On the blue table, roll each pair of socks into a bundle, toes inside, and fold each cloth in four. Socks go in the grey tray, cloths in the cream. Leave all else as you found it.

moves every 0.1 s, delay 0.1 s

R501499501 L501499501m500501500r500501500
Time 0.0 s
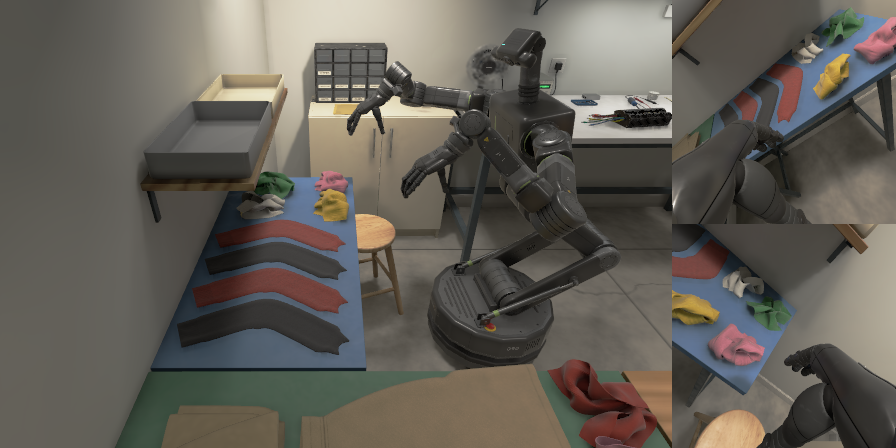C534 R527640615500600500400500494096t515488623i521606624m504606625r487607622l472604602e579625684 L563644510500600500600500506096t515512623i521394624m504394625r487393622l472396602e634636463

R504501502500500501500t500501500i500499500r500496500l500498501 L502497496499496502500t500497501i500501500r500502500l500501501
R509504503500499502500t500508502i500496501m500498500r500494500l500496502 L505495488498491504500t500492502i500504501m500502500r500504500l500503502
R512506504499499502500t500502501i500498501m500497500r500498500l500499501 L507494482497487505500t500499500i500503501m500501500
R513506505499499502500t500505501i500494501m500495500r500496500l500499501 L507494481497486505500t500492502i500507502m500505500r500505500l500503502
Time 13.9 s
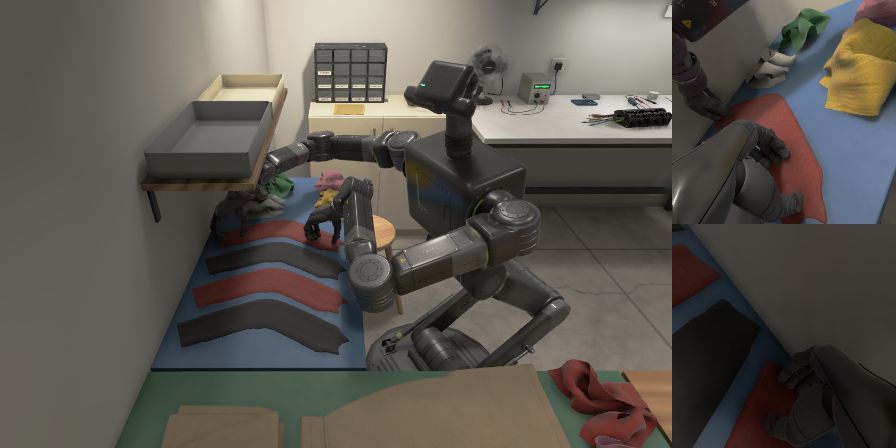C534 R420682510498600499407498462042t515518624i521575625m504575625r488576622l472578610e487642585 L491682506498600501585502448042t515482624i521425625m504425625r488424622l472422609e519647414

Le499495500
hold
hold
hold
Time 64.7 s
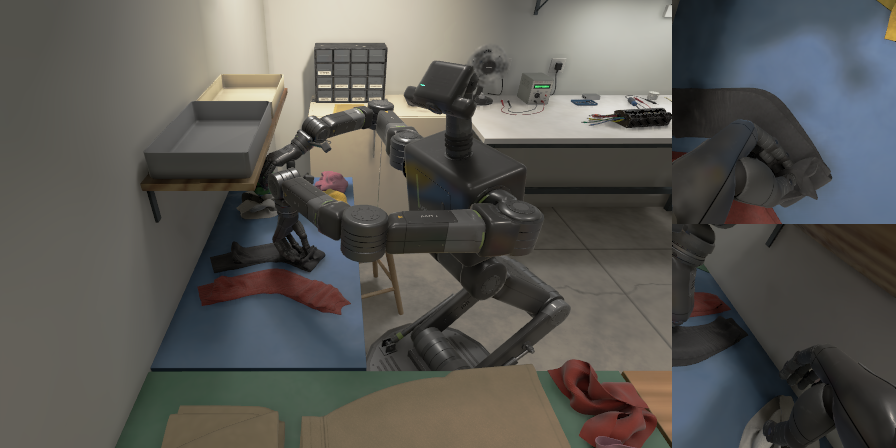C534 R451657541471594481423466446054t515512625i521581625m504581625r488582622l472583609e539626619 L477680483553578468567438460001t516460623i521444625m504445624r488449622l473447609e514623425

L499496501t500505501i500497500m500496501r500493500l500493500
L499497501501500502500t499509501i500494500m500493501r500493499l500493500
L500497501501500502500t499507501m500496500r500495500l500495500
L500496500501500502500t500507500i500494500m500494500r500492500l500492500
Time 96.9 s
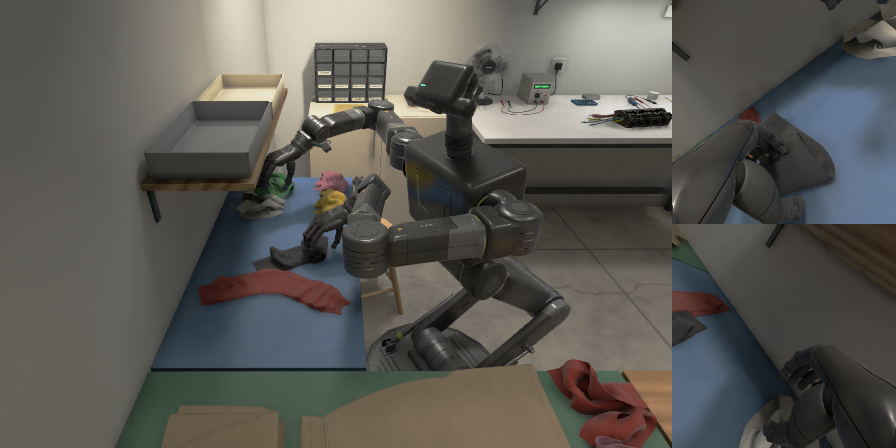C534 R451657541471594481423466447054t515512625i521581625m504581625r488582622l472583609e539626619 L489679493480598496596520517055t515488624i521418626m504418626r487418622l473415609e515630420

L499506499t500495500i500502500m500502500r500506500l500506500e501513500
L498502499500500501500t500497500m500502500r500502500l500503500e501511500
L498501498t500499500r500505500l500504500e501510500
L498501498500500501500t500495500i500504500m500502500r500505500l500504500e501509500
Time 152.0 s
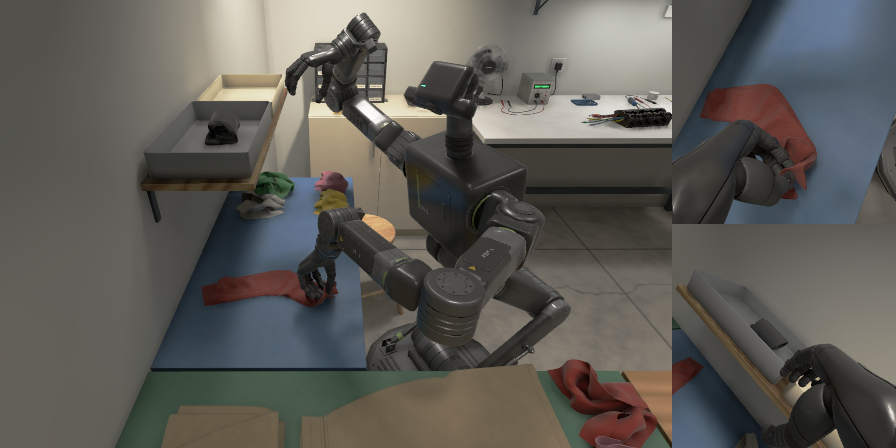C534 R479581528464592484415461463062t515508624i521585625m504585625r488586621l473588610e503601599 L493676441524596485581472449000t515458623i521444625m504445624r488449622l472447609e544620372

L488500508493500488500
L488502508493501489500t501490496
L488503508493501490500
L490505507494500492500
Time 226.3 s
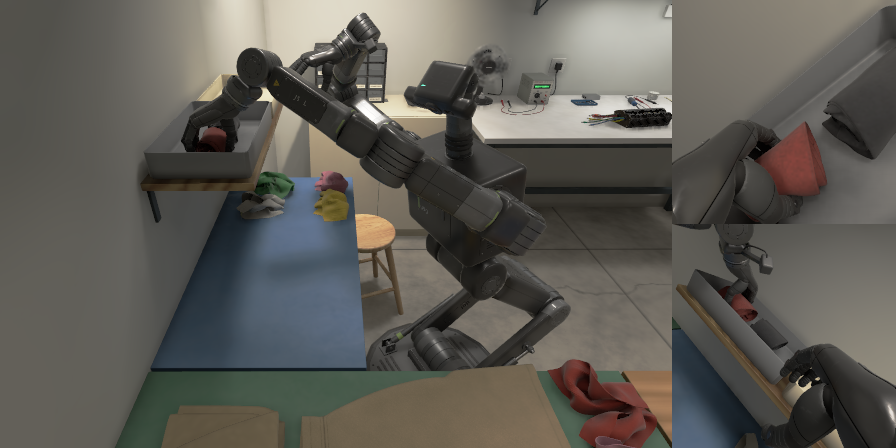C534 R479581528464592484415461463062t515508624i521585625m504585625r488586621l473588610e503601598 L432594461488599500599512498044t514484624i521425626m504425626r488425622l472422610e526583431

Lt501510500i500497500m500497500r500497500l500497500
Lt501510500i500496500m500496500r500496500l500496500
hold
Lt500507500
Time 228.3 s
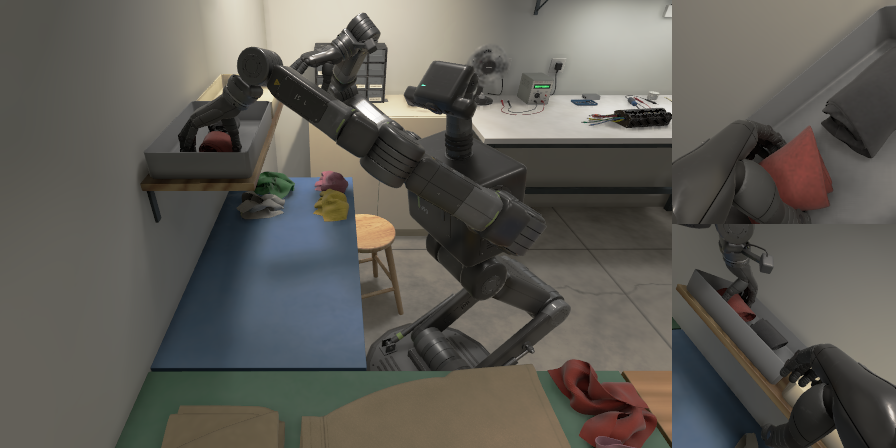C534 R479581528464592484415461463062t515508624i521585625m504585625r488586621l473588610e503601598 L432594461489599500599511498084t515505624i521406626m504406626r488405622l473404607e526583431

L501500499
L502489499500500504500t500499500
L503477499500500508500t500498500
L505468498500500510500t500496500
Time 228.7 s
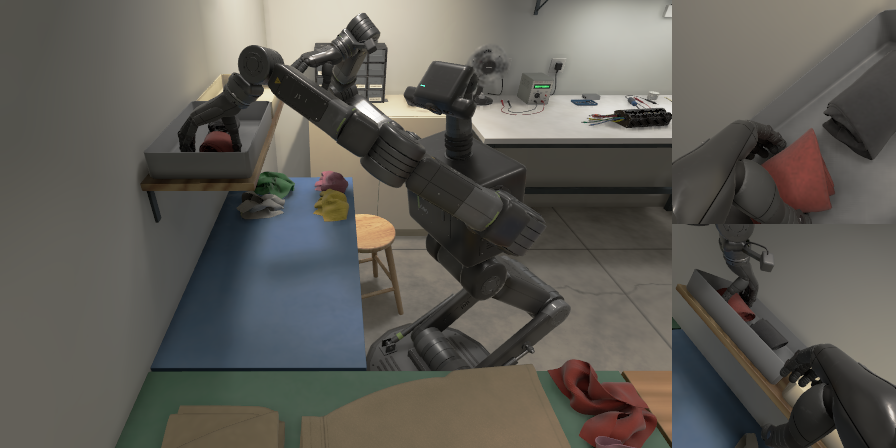C534 R479581528464592484415461463062t515508624i521585625m504585625r488586621l473588610e503601598 L432591461486599500599514498085t515506624i521406626m504405626r488405622l473404607e527582431

L506468498500500509500
L505469498500500508500t500497501e509488501
L507470498501500508500t500496501i500502500m500502500r500502500l500502501e510487497
L518471496501500509500t500495501i500501500m500501500r500503500l500503501e516484478
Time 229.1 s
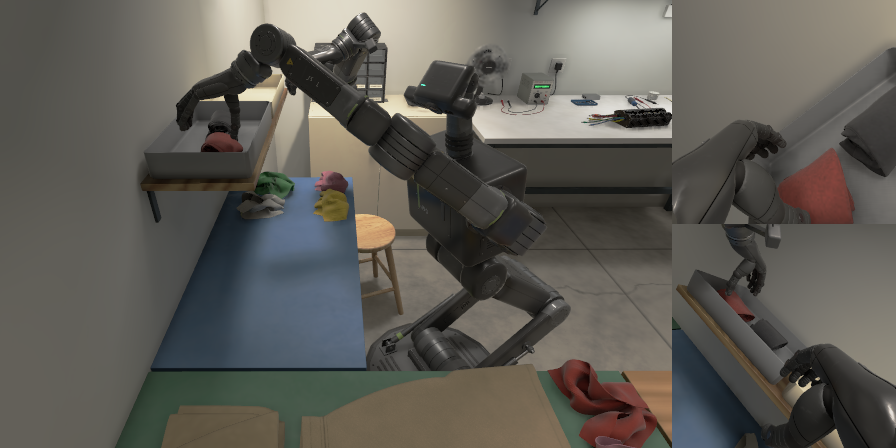C534 R479581528464592484416461463062t515508624i521585625m504585625r488586621l473588610e503601598 L433578461473596500596527498082t515502624i521406626m504405626r488405622l473404607e530577429

L531475494500500508500t500491501i500503501m500502500r500505500l500504502
L538476493500500508500t500498500i500503500m500504500r500503500
L537478494501500507500t500499499r500504500l500502501
L523487498500501504500t500501499m500504500
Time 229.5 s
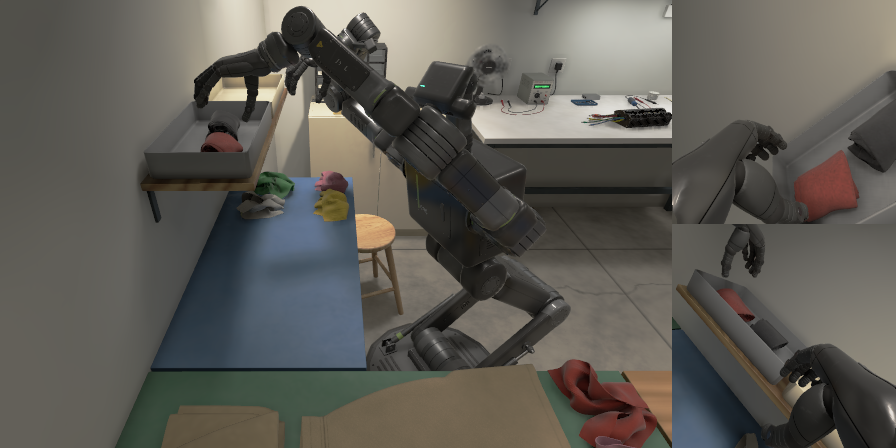C534 R479581528464592484415461463062t515508624i521585625m504585625r488586621l473588610e503601598 L445567459461592501592539499072t515496625i521409626m504409626r488409622l472408608e540570415

L508496500500501501500t500499500i500502500
L500500501500500500500t500498500
Lt500492500i500505500m500503499
Lt500501500i500499500m499500500
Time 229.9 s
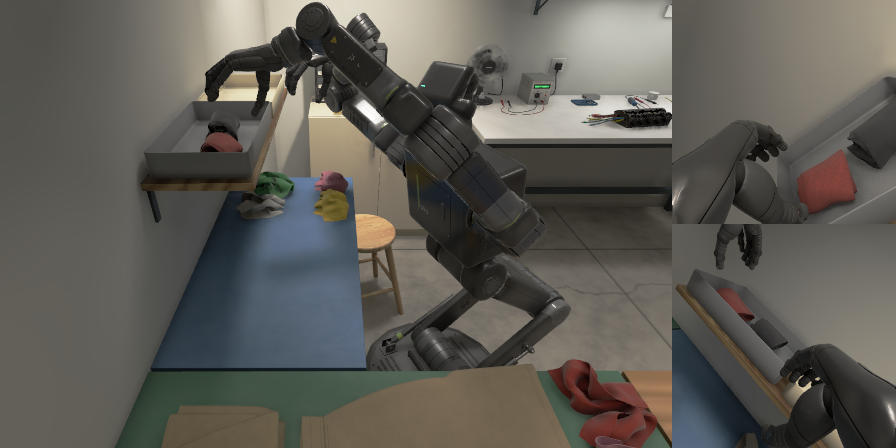C534 R479581528464592484415461463062t515508624i521585625m504585625r488586621l473588610e503601598 L449565459459591501591541498069t515495625i521411626m504411626r488411622l473409609e543568411

L503498498t500495500i500502500m500502500
Lt500503500i500499500m500499501
Lm500499500
L501499499m500499500
hold
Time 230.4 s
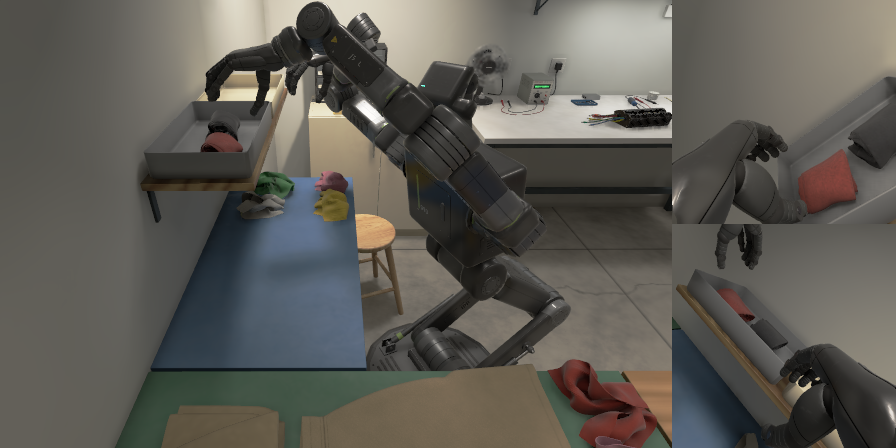C534 R479581528464592484415461463062t515508624i521585625m504585625r488586621l473588610e503601598 L449565458459591501591541498065t515492625i521413626m504412626r488411622l473409609e543568411

hold
hold
B498499496
B491497484
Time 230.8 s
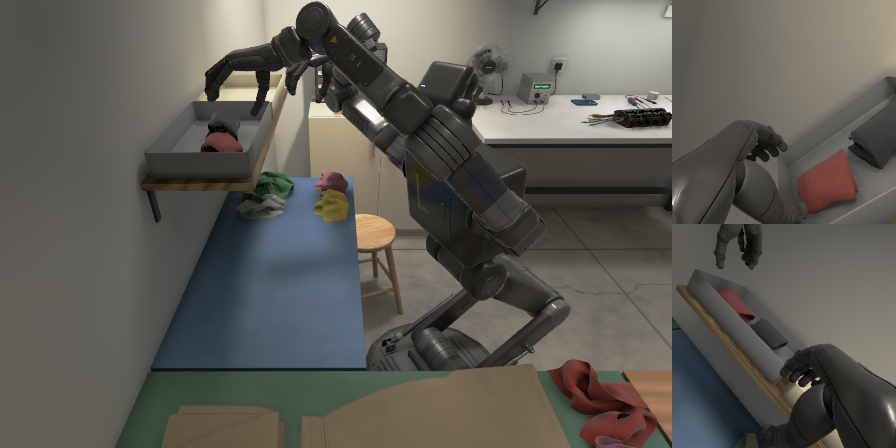C534 R479581528464592484415461463062t515508624i521585625m504585625r488586621l473588610e503601598 L449565458459591501591541498067t515494625i521412626m504412626r488411622l473409609e543568411

L503498501 B481495468
B472493453
B466491442
B462490435
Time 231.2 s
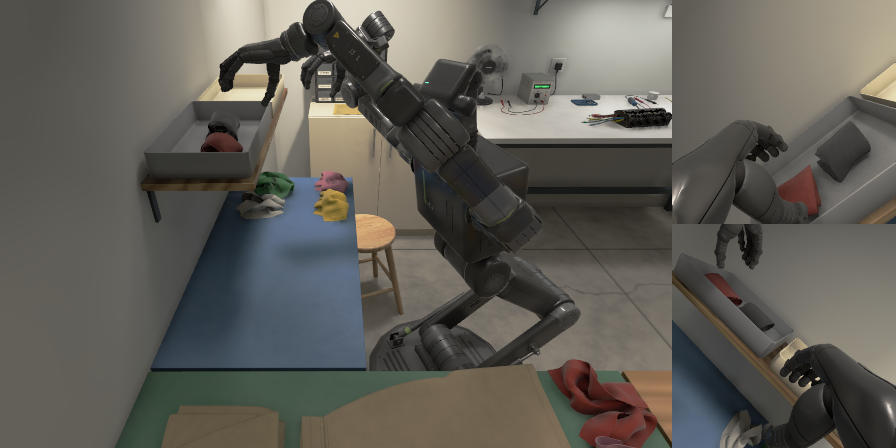C534 R491581546463592489412461473062t515508624i521585625m504585625r488586621l473588610e519601610 L453565480460591506591541488067t515494625i521412626m504412626r488411622l473409609e543568420

B460490433
B462490436
B467491443
B474493454
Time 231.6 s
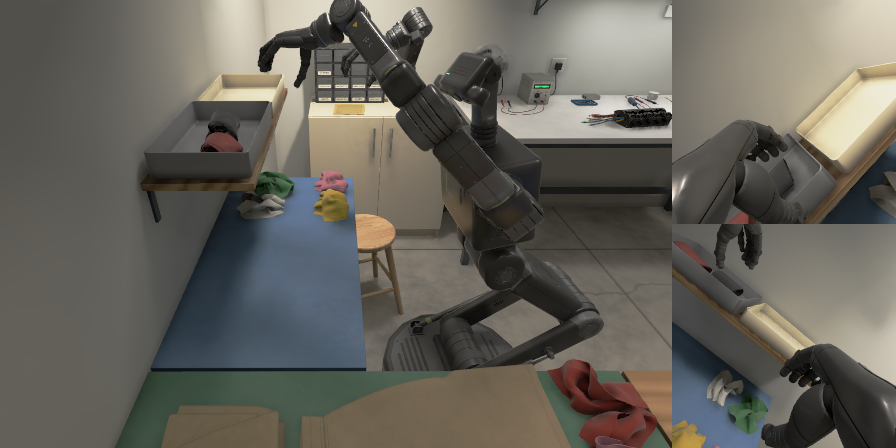C534 R516581571461592495409461489062t515508624i521585625m504585625r488586621l473588610e558601632 L467565513461591512587541472067t515494625i521412626m504412626r488411622l473409609e543568440

B482496470
B492498486
hold
hold
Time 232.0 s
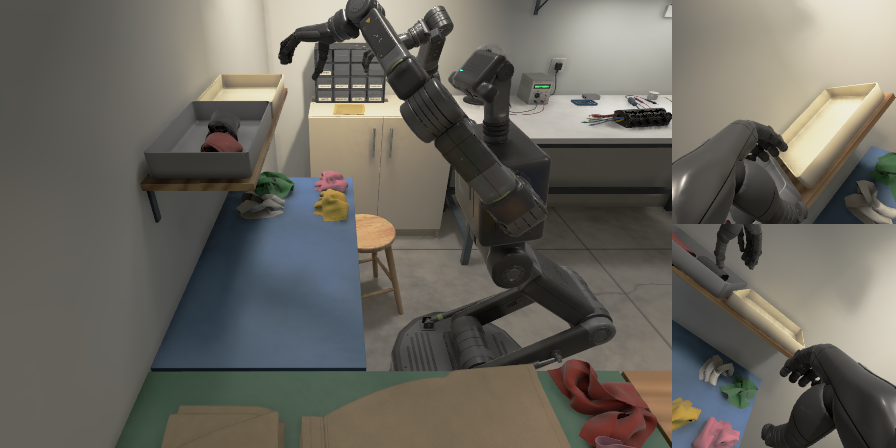C534 R532581583461592499408461498062t515508624i521585625m504585625r488586621l473588610e579601639 L477564530462591516584541464067t515494625i521412626m504412626r488411622l473409609e545568450

hold
L503498501
hold
hold
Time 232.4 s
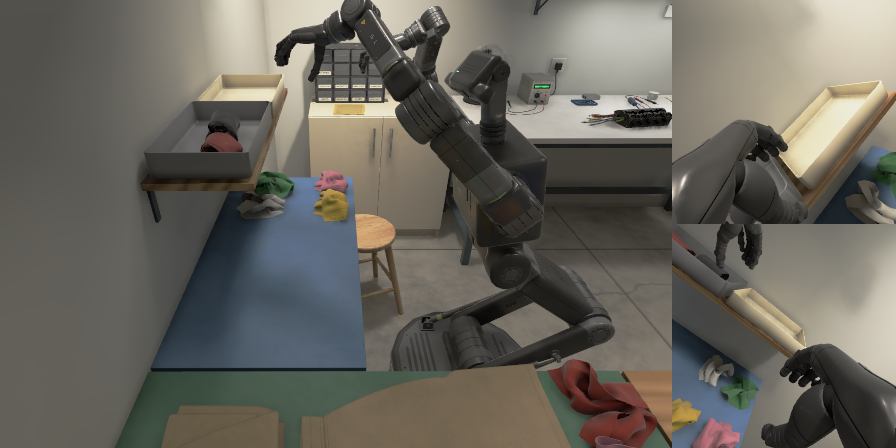C534 R530581583461592499408461498062t515508624i521585625m504585625r488586621l473588610e578601639 L475565530463591516584541464067t515494625i521412626m504412626r488411622l473409609e545568450

hold
hold
hold
R496506502500498503500t500501500i500499500m500499500r500499500l500501500 L512514500500499499500m500502500r500501500l500502500
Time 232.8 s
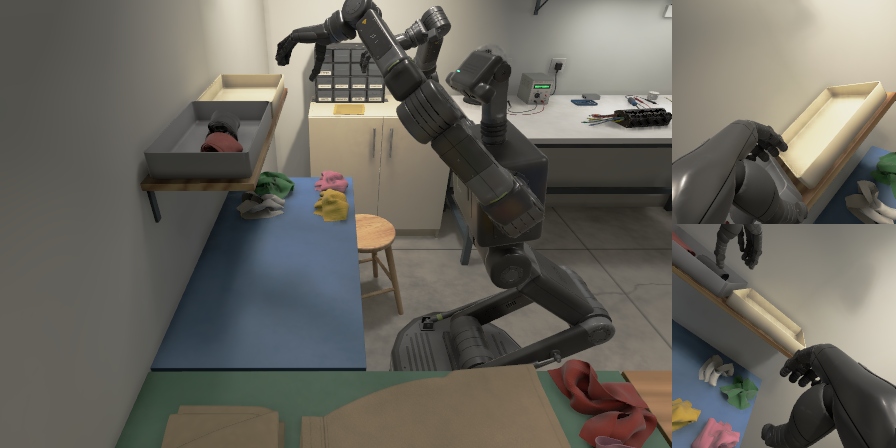C534 R530581583461592499408461498062t515508624i521585625m504585625r488586621l473588610e579601639 L475565530463591516584541464067t515494625i521412626m504412626r488411622l473409609e545568450

R491513505500497506500t500505500i500498500r500497500l500497500 L524530501499497498500t500496500i500503500m500505500r500504500l500505501
R488516506500497507500t500503500m500498500r500498500l500500499 L528537502499497498500l500505500
R488515506500496507500t500504500i500498500m500499500r500498500l500497499 L526536502499497497500t500494500i500506500m500505500r500505500l500505500e502500487
R488516506499496507500t500508500i500495500m500497500l499501499 L518538501499497496500t500497500i500504500m500505500r500505500l500504500e500501493
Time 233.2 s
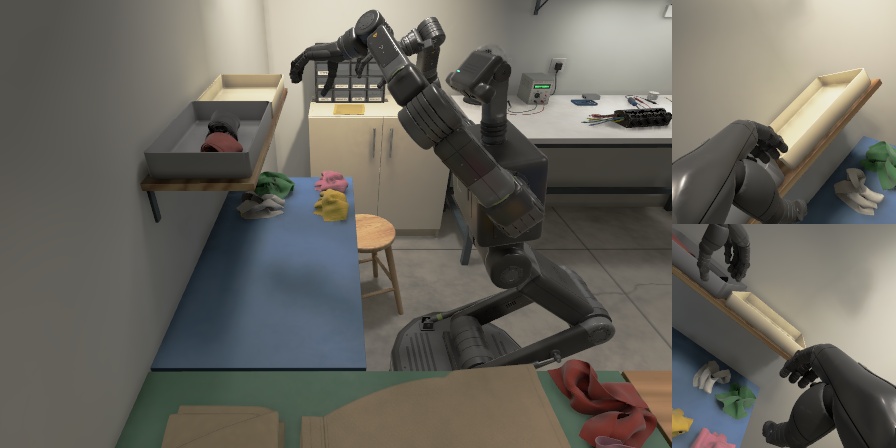C534 R525587585454589497411454494058t515511624i521584625m504584625r488584621l473584611e583608642 L484577531464592514586539466061t515491625i521415626m504416626r488415622l473415609e545569445

R489517506499497507500t500501500i500499500m500498500r500499500l499503499 L511539502498497495500t500497500i500504500m500505500r500505500l500505500e496505498
R489517506499497506500t500498500l499500499 L506541502498498495500t500497500i500504500m500504500r500505500e492508501
R489517506499496506500t500496500i500501500r500499500 L505541503498498495500t500496500i500505500m500504500r500504500l500503500e492508502
R489516507499496507500l500498500 L505541502499497495500t500496500e492508503
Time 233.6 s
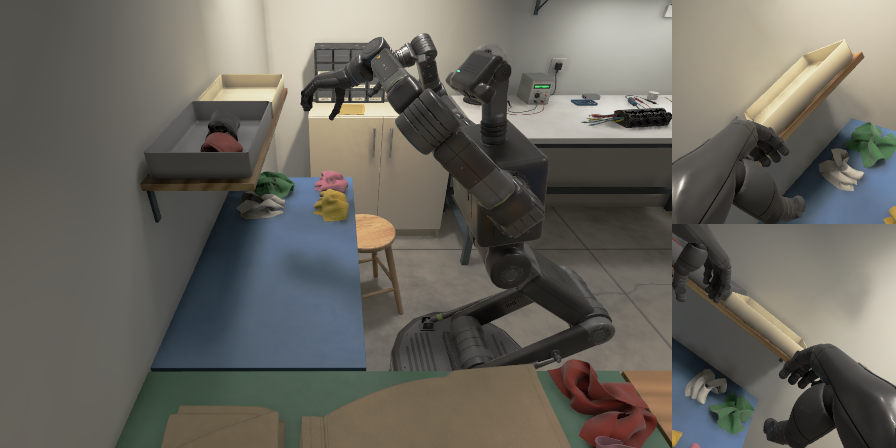C534 R519594588446584493417446490054t515513624i521582625m504582625r488583621l472585609e592618645 L489595532470595510590532469051t515487625i521420626m504422626r488421622l473420609e543571442

R489517507499497507500m500499500r500499500l500499500 L507541502499497495500t500496500i500504500m500503500r500503500l500503500e492508505
R489517506499497507500 L507540502498498495500t500500499i500501500m500501500l500502500e491509506
R489516506499496507500t500501500m500500501r500499500 L506540503498498495500t500496499i500504499m500502499r500503500l500503500e491510507
R489516506499496507500i500499500m500499500 L505541503499497495500t500498500i500502500m500502500e490511509
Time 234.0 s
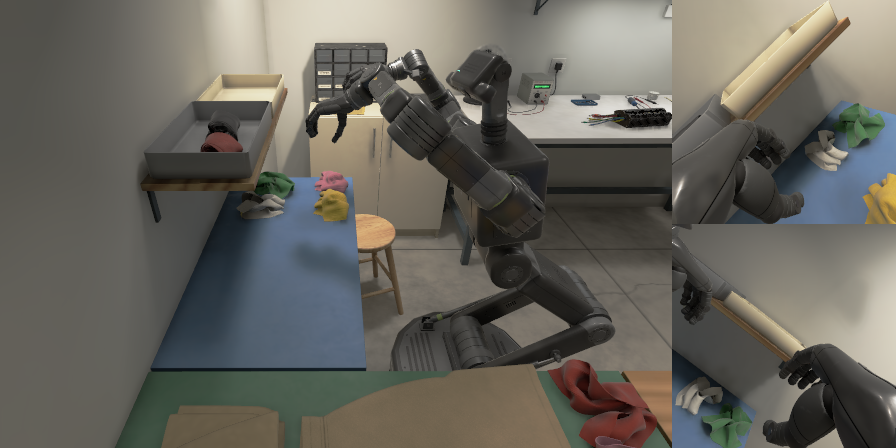C534 R514602591438578489423437487054t515512624i521582625m504581625r488582621l472583609e604626646 L491613533477597507593524472045t515484624i521424626m504425626r488424622l473422609e540574444

R489517507499497507500m501500500r500499500 L505541503499497495500i500502500m500501500r500503500l500503500e490512509
R489517506499497507500t500505500i500497500m500498500 L506541502499498495500t500494500i500504500m500502500e490512510
R489517506499496506500t500501500i500499500m500499500 L506541502498497495500t500496500i500502500m500502500
R490515506498496506500 L505538503499497495500i500503500
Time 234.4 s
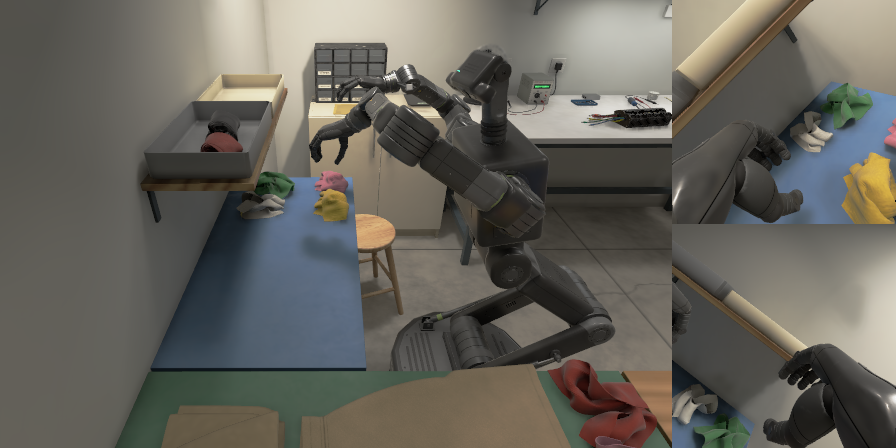C534 R508610594432571484431430484051t515515624i521580625m504581625r488581621l472583609e613630646 L493632535484599504595517475037t515480624i521428625m504427625r488427622l473425609e536579447

R491514506498497507500t500498500 L503538503499497496500i500501500m500502500r500501500l500501500
R491514505498497507500 L502538503499497496500t500497500i500502500m500501500e491515513
R491514504498497506500 L502538503499497496500t500493499i500504499m500502499r500501500l500501500e492514514
R491514504498497506500 L502537504499497496500t500499500i500501500m500501500e491517514
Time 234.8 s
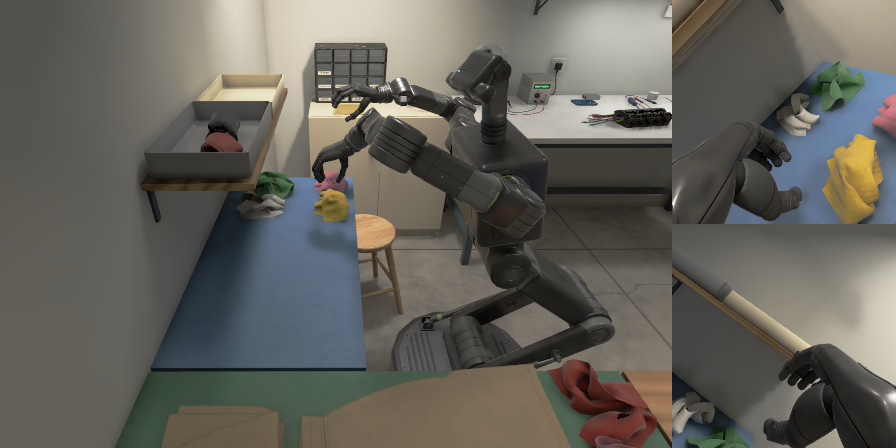C534 R504616597426564479438423483051t515514624i521580625m504580625r488581621l472583609e619632644 L495649537490600502597510480032t516477624i521430625m504429625r488428622l472426609e531586452

R491513505499497507500 L503536504500497496500m499500500r500501500l500501500e491519515
R491514505498497507500 L503538503500496496500i500498500m500501500e491520513
R492513504498497506500 L502535503499496496500i500499500m500501500e490523512
R495507502 L501521501e494517507
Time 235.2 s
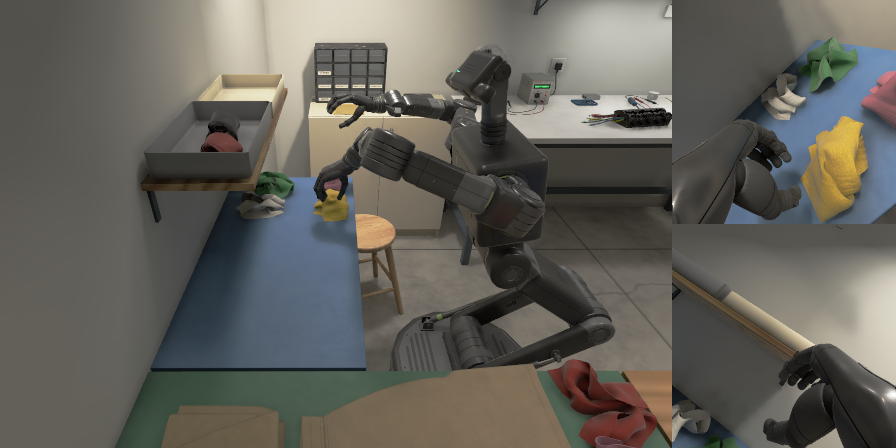C534 R500622599422557474446418482052t515513624i521580625m504580625r488581621l472583609e620633644 L496664538496600501599504484031t515476624i521431625m504429625r488429622l472427609e527594457

R499502499500499501500 Le497507502
L501498499
hold
hold
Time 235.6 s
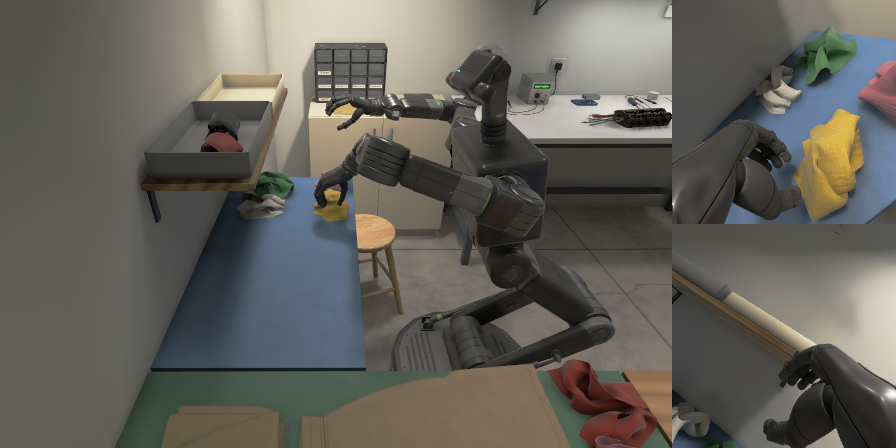C534 R499624600421554472449416482052t515513624i521580625m504580625r488581621l472583609e620632644 L496670539498600500599502486031t515476624i521430625m504430625r488429622l472427609e526598459

hold
R500499498 L500499500
R500499497 L499499501
hold
hold
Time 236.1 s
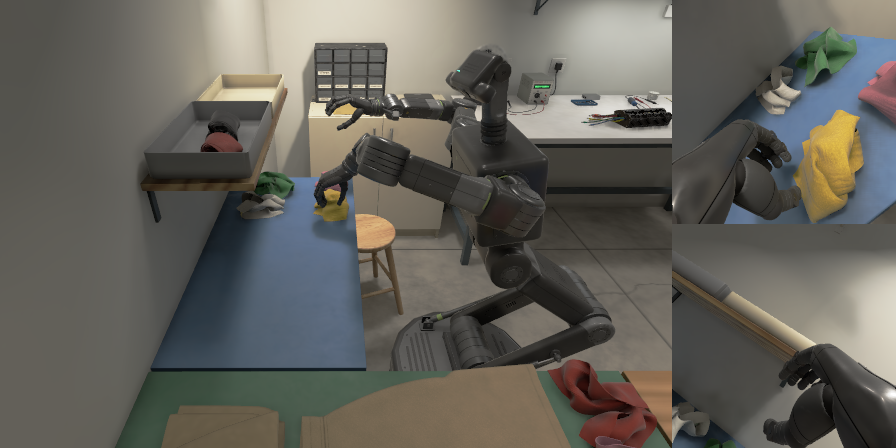C534 R498624600421554472449416482052t515513624i521580625m504580625r488581621l472583609e620632644 L496670539498600500599502486031t515476624i521430625m504430625r488429622l472427609e526598459

hold
R501498498
R501498497499500500500
R501497496497500499500 L501499499
R501497496493499498500
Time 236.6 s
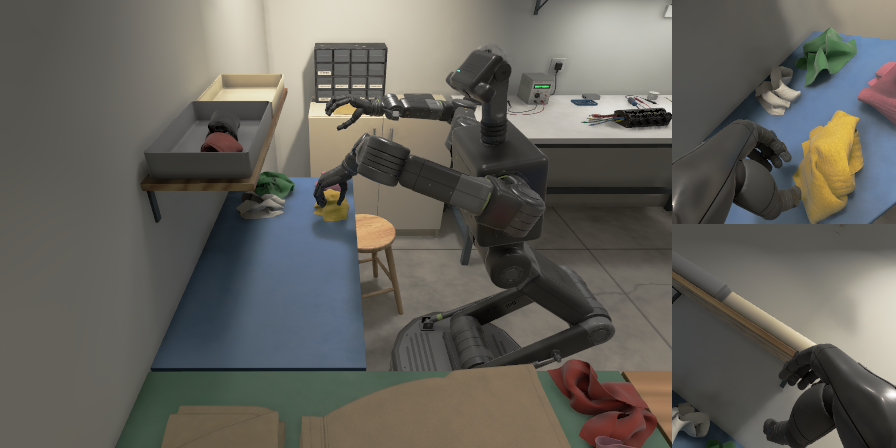C534 R498624599421554472449416482052t515513624i521580625m504580625r488581621l472583609e620633644 L495670539498600500599502486031t515476624i521430625m504430625r488429622l472427609e526598459

R502495495490498497500
R502494494487498496500
R502492493484497495500
R502491493481496495500
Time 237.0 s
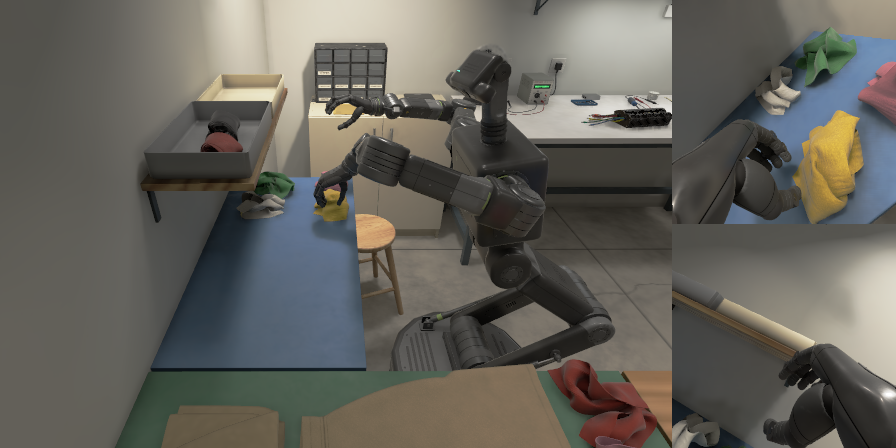C534 R499622598424553462445417493052t515513624i521580625m504580625r488581621l472583609e619633644 L495670539498600500599502486031t515476624i521430625m504430625r488429622l472427609e526598459

R503490492478496494500
R503487491474496492500
R503485491472495491500
R503484493470494490500
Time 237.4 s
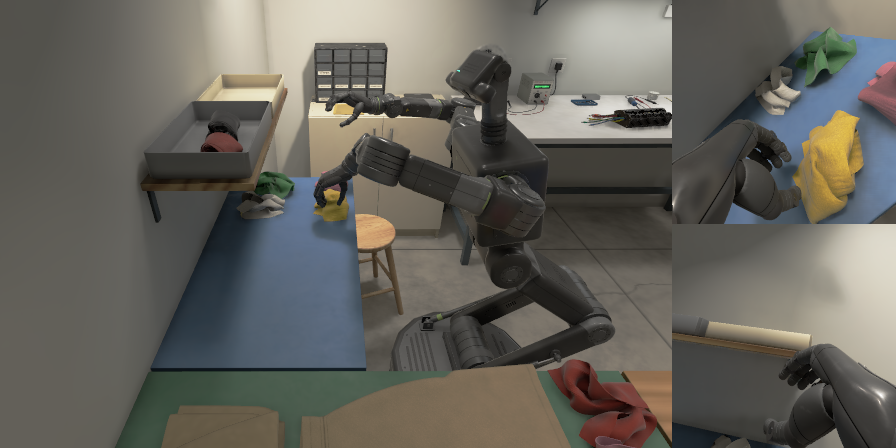C534 R500618594432544441437424516052t515513624i521580625m504580625r488581621l472583609e619632644 L495670539498600500599502486031t515476624i521430625m504430625r488429622l472427609e526598459

R504482494467494490500
R503480494465493489500
R503478496463492488500
R502478498461492487500
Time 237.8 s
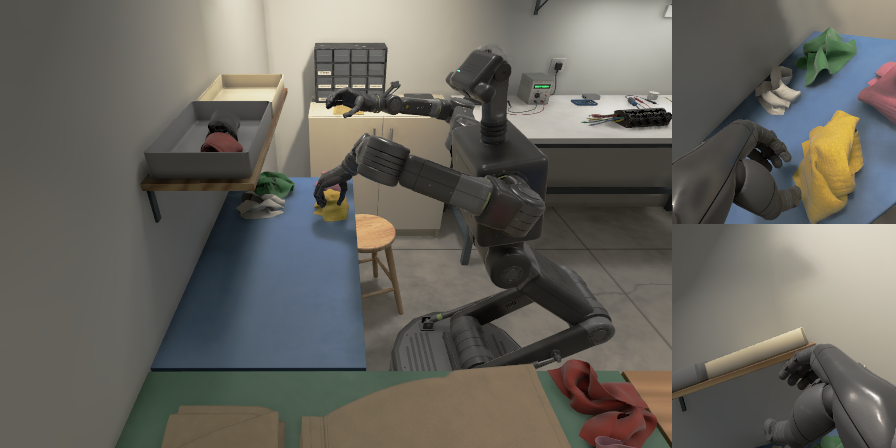C534 R501610591444519420424450542052t515513624i521580625m504580625r488581621l472583609e618632645 L495670539498600500599502486031t515476624i521430625m504430625r488429622l472427609e526598459

R502477501458491486500
R501477503457490485500
R500477506456490485500
R498479508455489484500
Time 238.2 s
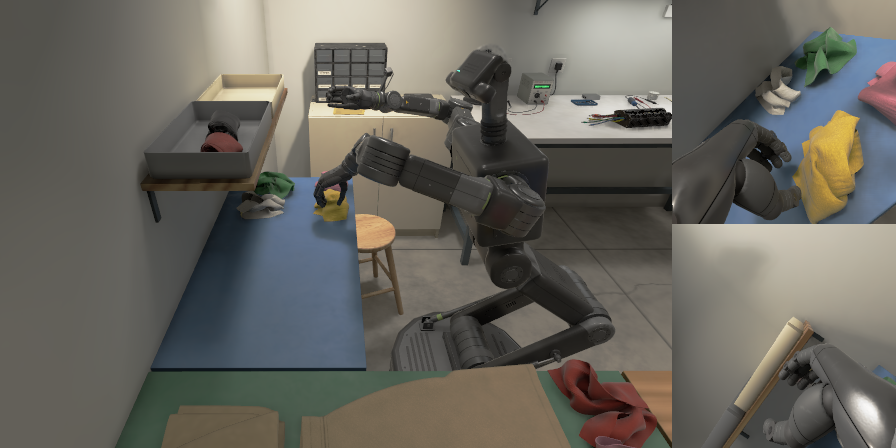C534 R502599592455477414412497547052t515513624i521580625m504580625r488581621l472583609e616633645 L495670539498600500599502486031t515476624i521430625m504430625r488429622l472427609e526598459

R497481510454488483500
R497483511453488482500
R496486512452488482500
R495489513451487482500
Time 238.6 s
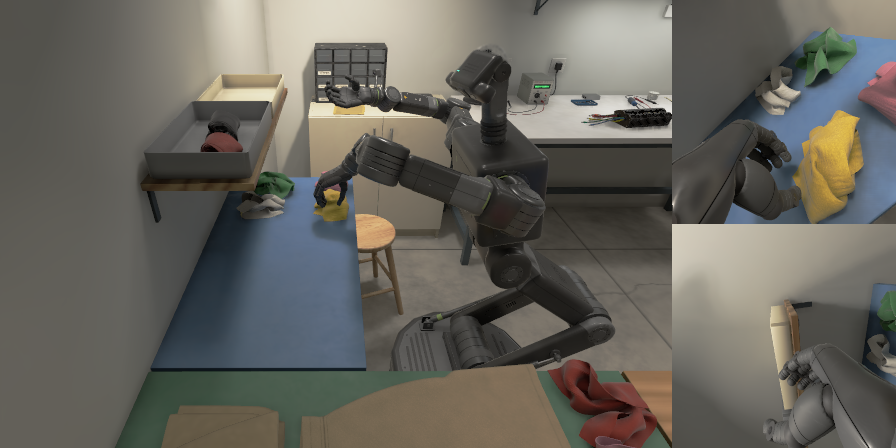C534 R501590597457439433411539522052t515513624i521580625m504580625r488581621l472583609e614632645 L495670539498600500599502486031t515476624i521430625m504430625r488429622l472427609e526598459

R494492513452487482500
R493495512452486482500 L501499499
R493499510452486481500
R493502509451487481500e497500501
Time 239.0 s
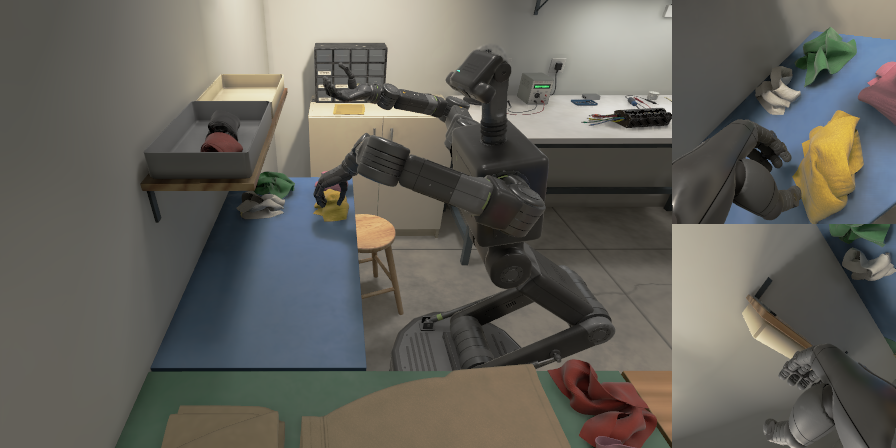C534 R497586606443419483429558461052t515513624i521580625m504580625r488581621l472583609e613631646 L495670539498600500599502486031t515476624i521430625m504430625r488429622l472427609e526598459

R492506508452488481500e497501500
R492509507453488481500e497501500
R493511507453489480500e498500499
R494516506455491479500
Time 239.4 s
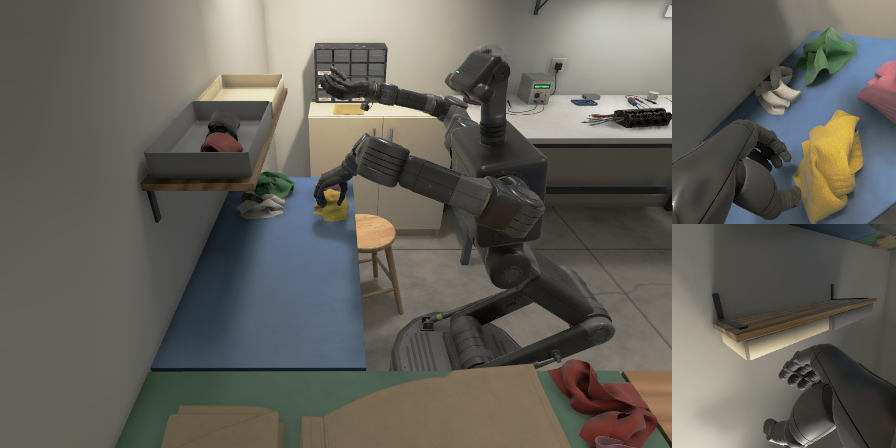C534 R492590611421443523455528416052t515513624i521580625m504580625r488581621l472583609e611631646 L495670539498600500599502486031t515476624i521430625m504430625r488429622l472427609e526599459

R495520504456493478500
R495524502456495477500
R497525501458497477500
R499527499460498477500
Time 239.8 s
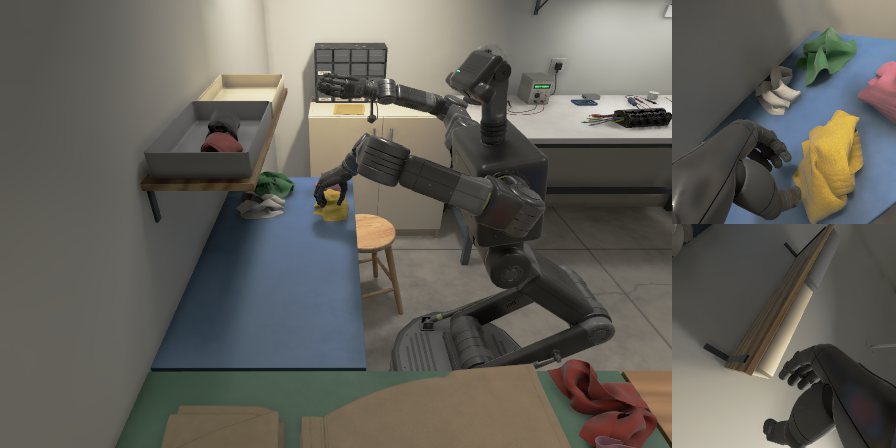C534 R489601614407493536466480408052t515513624i521580625m504580625r488581621l472583609e611630646 L495670539498600500599502486031t515476624i521430625m504430625r488429622l472427609e526598459

R502527497463499478500
R505527494465499478500
R507525493468500478500
R508522492471500479500
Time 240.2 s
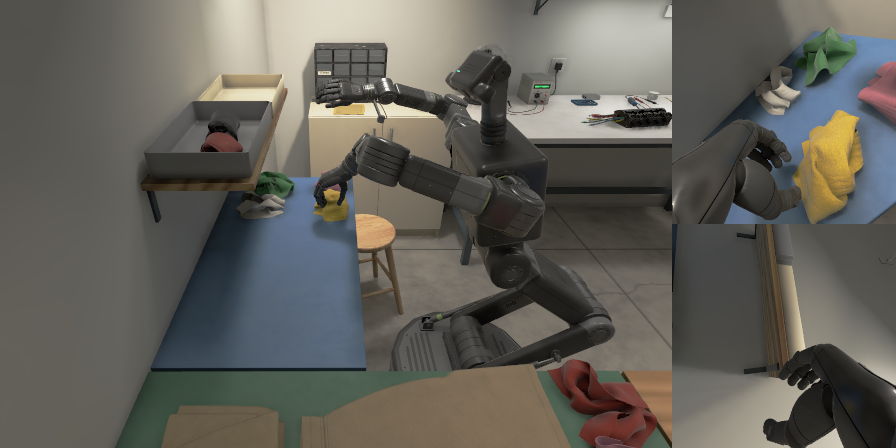C534 R489615613413543523454445430052t515513624i521580625m504580625r488581621l472583609e611629646 L495670539498600500599502486031t515476624i521430625m504430625r488429622l472427609e526599459

R508519490473500480500
R509516490477501482500
R509513490480501485500
R509510491483501487500
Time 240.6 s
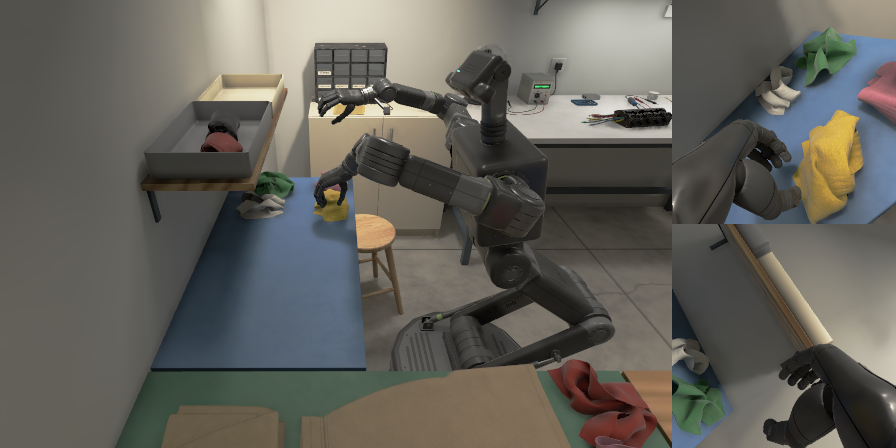C534 R492625610428570502438438452052t515513624i521580625m504580625r488581621l472583609e611629646 L495670539498600500599502486031t515476624i521430625m504430625r488429622l472427609e526598459

R508507492486501489500
R507505493490500491500
R506504495493500493500
R504501496495500496500
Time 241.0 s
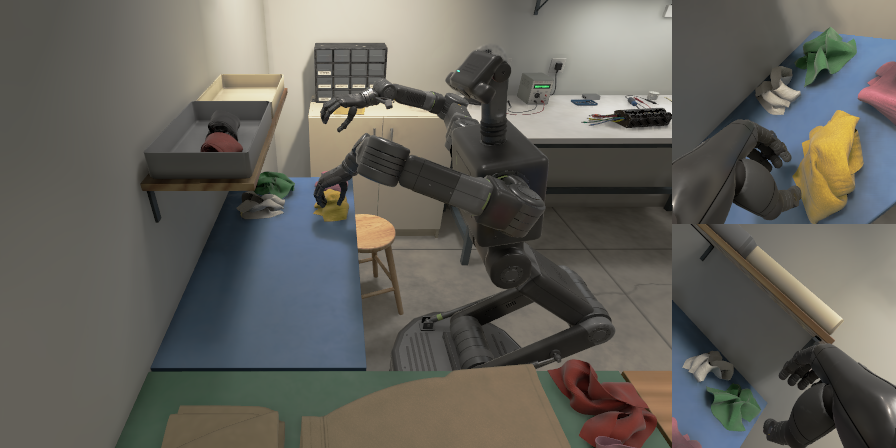C534 R497630605444581484425442469052t515513624i521580625m504580625r488581621l472583609e611628646 L495670539498600500599502486031t515476624i521430625m504430625r488429622l472427609e526598459

hold
R501499499
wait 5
R502498499
hold
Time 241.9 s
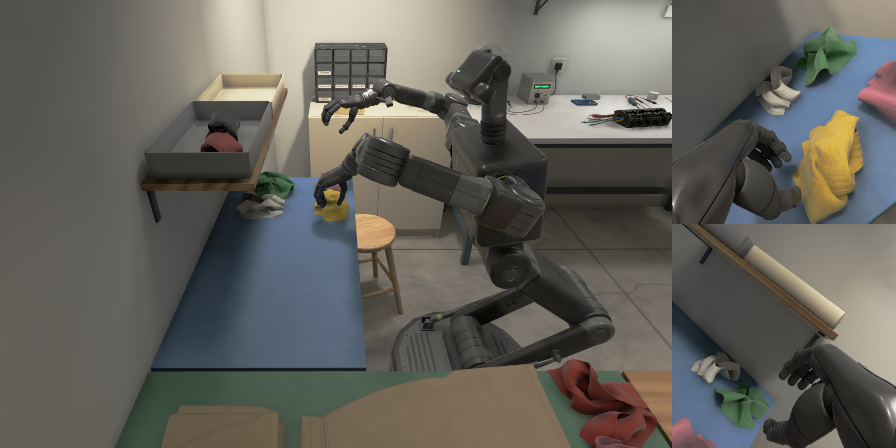C534 R497631604447582480423443471052t515513624i521580625m504580625r488581621l472583609e611628646 L495670539498600500599502486031t515476624i521430625m504430625r488429622l472427609e526598459

hold
L501500499r500501500
L501507499500497500500t500497500i500501500l500501500e496512501
L501515498500495500500t500493499i500504500m500501500r500502500l500502500e493522502
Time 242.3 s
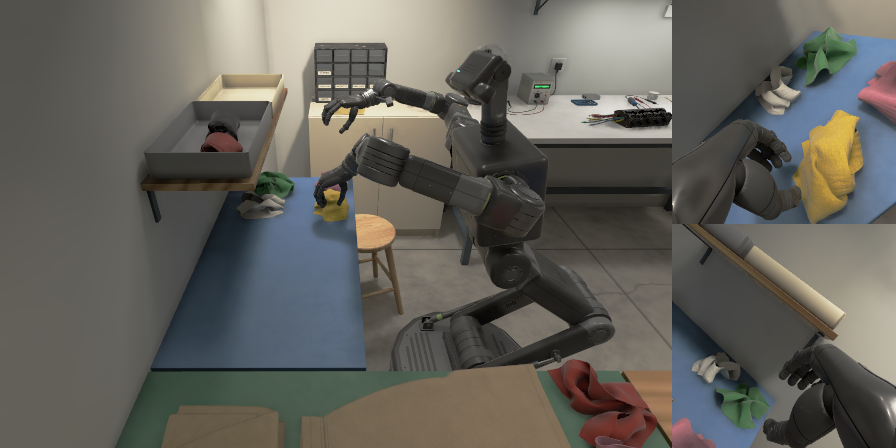C534 R498631605447582480423443471052t515513624i521580625m504580625r488581621l472583609e612628646 L495670539498600500599502486031t515476624i521430625m504430625r488430622l472427609e526599459

L501519498500494500500t500499500i500501500m500500501l500502500e493526505
L500518498500494500500t500495499i500503499m500502500e494526505
L501513499501496500500t499502500i500499500e495523502
L501509499e496518499
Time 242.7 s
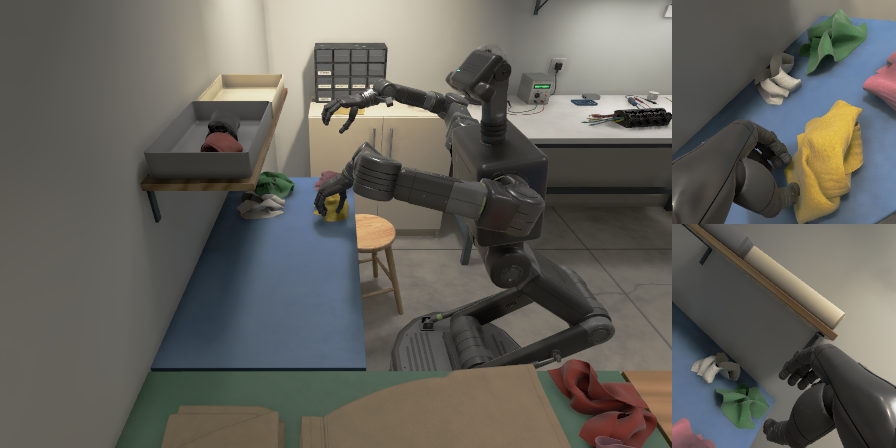C534 R498631605447582480423443471052t515513624i521580625m504580625r488581621l472583609e612628646 L495677539498600500600502494026t515473624i521433625m504431626r488431622l472429609e523609460

L500506498e498512501
L501505499e498513500
L501505500e498514501
L501506499e499511501
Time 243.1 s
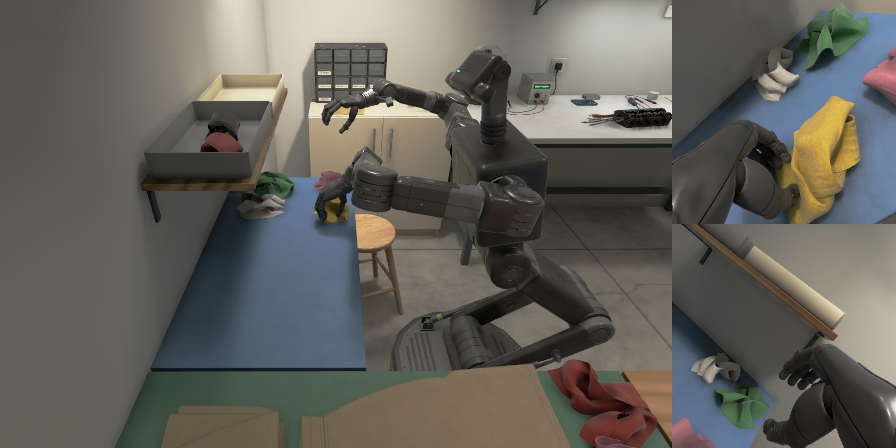C534 R498631605447582480423443471052t515513624i521580625m504580625r488581621l472583609e612628646 L495682539498600501600502495027t515474624i521432625m504432625r488431622l472429609e521615460

L501503499t500501501e500506501
Le500504502
Lt500499500i500502500r500505500l500505500
Lt501495499i500504500m500502500r500507500l500507500
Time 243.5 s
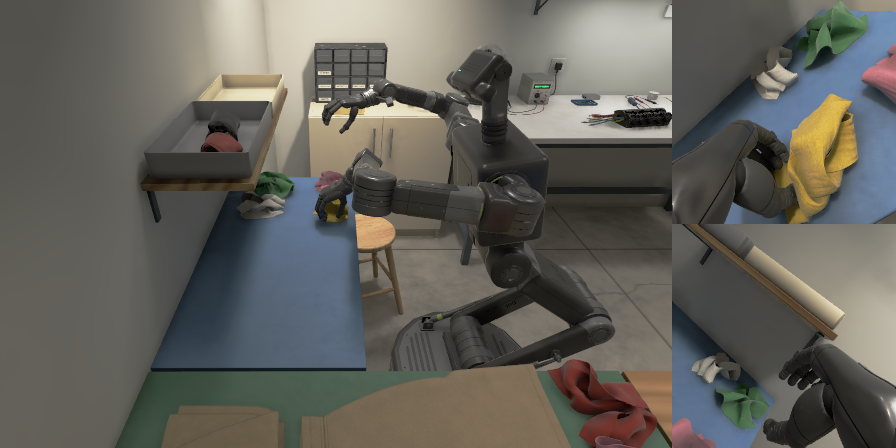C534 R498631605447582480423443471052t515513624i521580625m504580625r488581621l472583609e612628646 L495682539498600501600502496026t515473624i521432625m504432625r488431622l472429609e521618459

Lt501494499
Lt501490497i500506498m500504499
Lt501489497i500506498m500504499r500502500l500502500
Lt501490497i500506498m500504499l500502500
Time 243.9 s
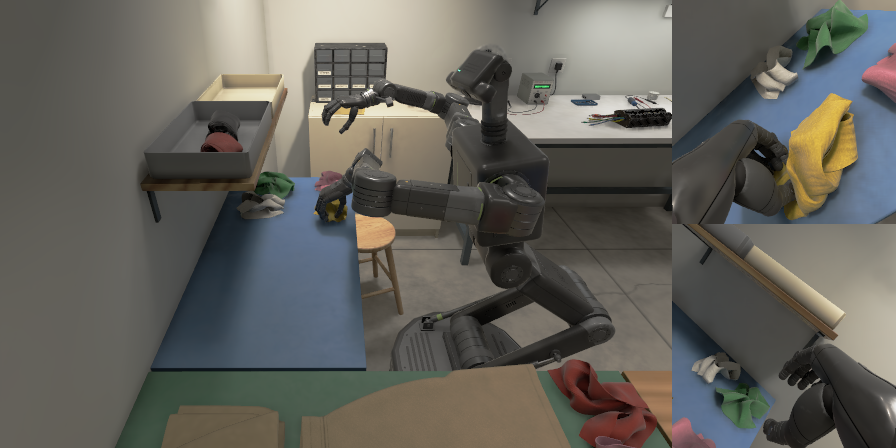C534 R498631605447582480423443471052t515513624i521580625m504580625r488581621l472583609e612628646 L495683539498600501600502496015t516466622i521437624m504435625r488438622l472436609e521618459

hold
Lt500497500i500503500r500501500
Lt500498500m500501500r500502500l500501500
Lt500498500i500503500m500502500l500502500
L501500499t500497499r500502500
Li500503499m500502500r500502500l500502500
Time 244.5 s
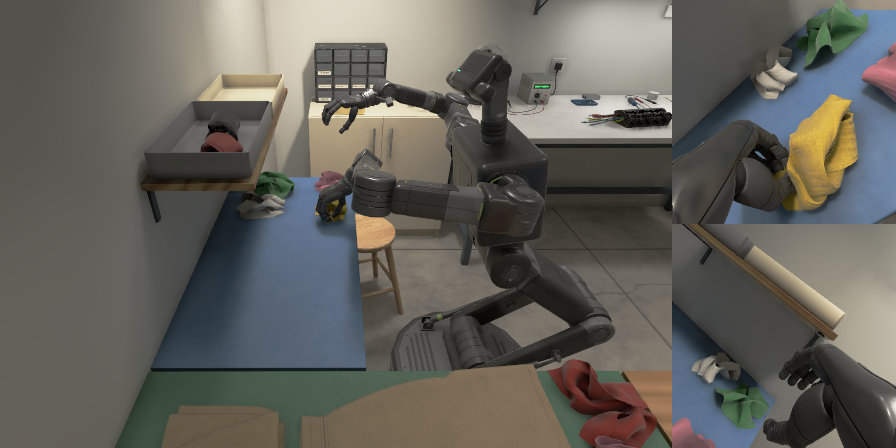C534 R498631605447582480423443471052t515513624i521580625m504580625r488581621l472583609e612628646 L495683539498600501600502496004t516459621i521442624m504439624r488441622l472439609e521618459

Lt500496499i500504499m500502500r500502500l500502500
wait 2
Lt500496499m500501500r500501500l500501500
Li499504499m500501500
Lm500502500r500502500
Lt500495499l501501500
Li500505499
Ll500502500
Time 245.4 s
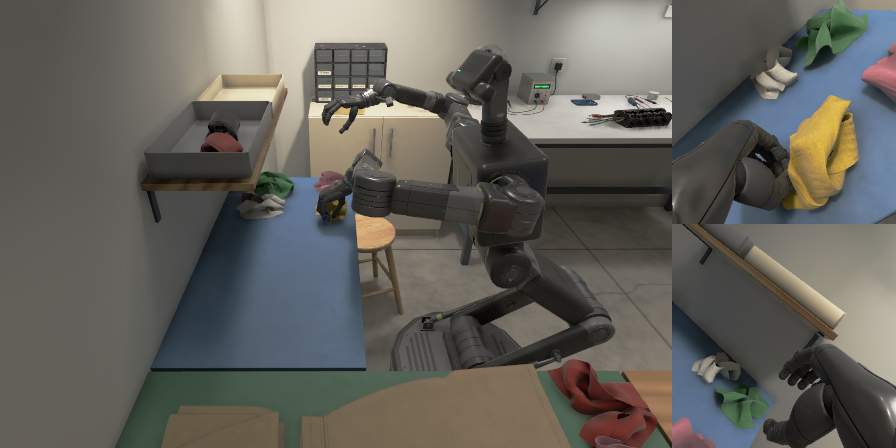C534 R498631605447582480423443471052t515513624i521580625m504580625r488581621l472583609e612628646 L495683539498600501600502495001t516458622i520442624m504443624r488445622l472442609e521618459

Lt501494498m500502500r500501500
Li500506499
Lr500501500l500501500
L501499498t500493498m500502499r500501500
L501491496i500506498r500502500l500501500
L501482493500500501500m500502499l500501500
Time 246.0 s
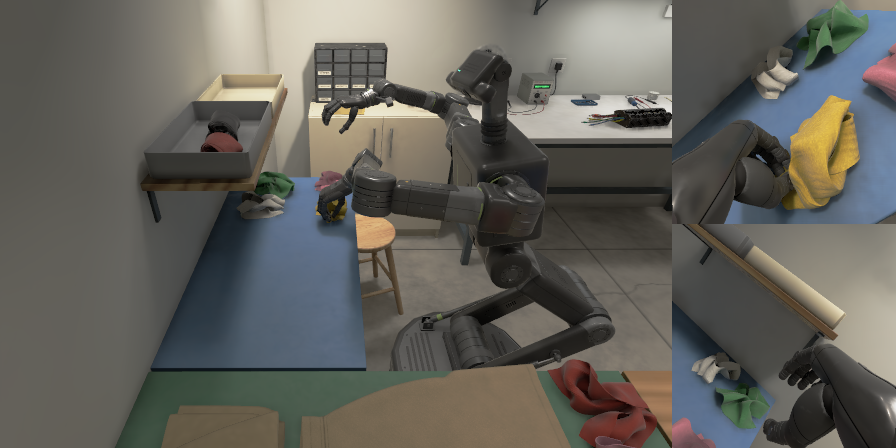C534 R498631605447582480423443471052t515513624i521580625m504580625r488581621l472583609e612628646 L495683539498600501600502495000t516459622i521443625m504444624r488446622l472444609e521618459

L501477492500501502500t501492498i499507498l500501500
L501476491
L501476492500501501500t501492497m500503499l500501500
L500475491500501502500i500508497r500501500l500502500
